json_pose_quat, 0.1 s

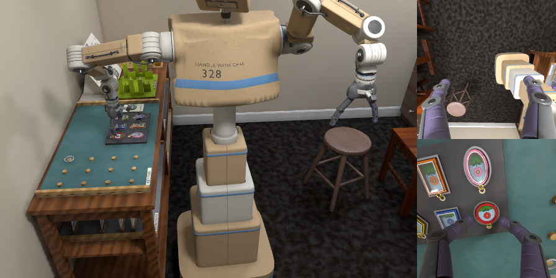R -180 -497 64, 0 0 -100, 96 -27 0, 44, tips 0 -31 146, 0 30 147. L 358 387 385, 0 0 -100, 0 -100 0, 126, tips 0 75 146, 0 -74 147. Base. Camera 1364 -205 1070, -81 8 -58, 11 99 -1
{"right": {"position": [-0.180, -0.497, 0.064], "rotation": [0.001, 0.797, 0.604, -0.001], "gripper": 0.044, "thumb": [0.000, -0.031, 0.146], "index": [0.000, 0.030, 0.147]}, "left": {"position": [0.358, 0.387, 0.385], "rotation": [0.001, -1.000, 0.000, 0.001], "gripper": 0.126, "thumb": [0.000, 0.075, 0.146], "index": [0.000, -0.074, 0.147]}, "base": [0.000, 0.000, 0.000]}

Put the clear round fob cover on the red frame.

{"right": {"position": [-0.178, -0.500, 0.073], "gripper": 0.048, "thumb": [0.000, -0.034, 0.146], "index": [0.000, 0.033, 0.147]}, "left": {"rotation": [0.000, -1.000, 0.001, 0.001]}}
